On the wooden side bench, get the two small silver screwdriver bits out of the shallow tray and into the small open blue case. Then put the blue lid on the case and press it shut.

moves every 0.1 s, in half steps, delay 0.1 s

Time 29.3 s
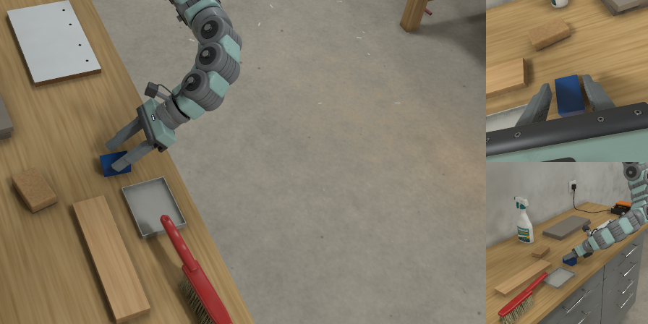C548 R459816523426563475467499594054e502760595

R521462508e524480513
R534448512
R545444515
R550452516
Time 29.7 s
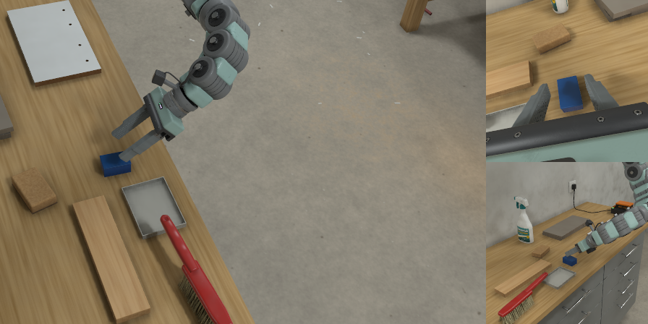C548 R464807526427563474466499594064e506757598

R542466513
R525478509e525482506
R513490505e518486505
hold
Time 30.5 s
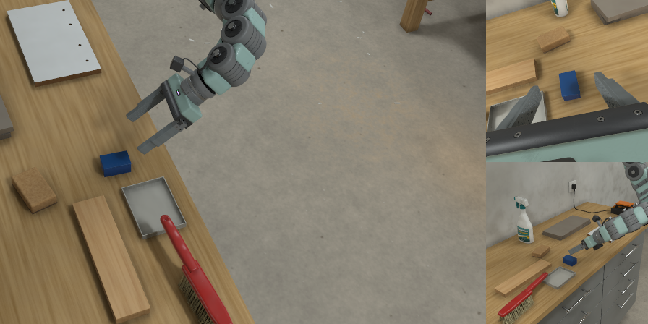C548 R472800528426563474467499594090e513752600

hold
hold
hold
hold
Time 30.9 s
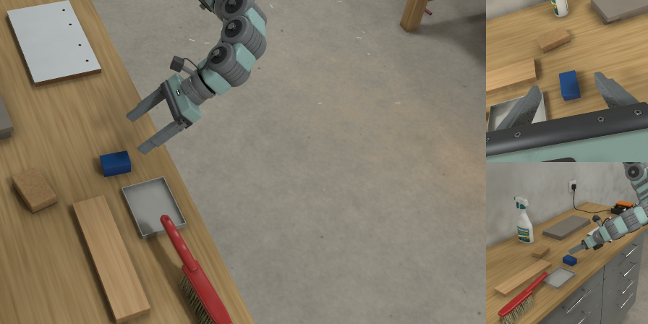C548 R472800528426563474467499594090e513752600

done
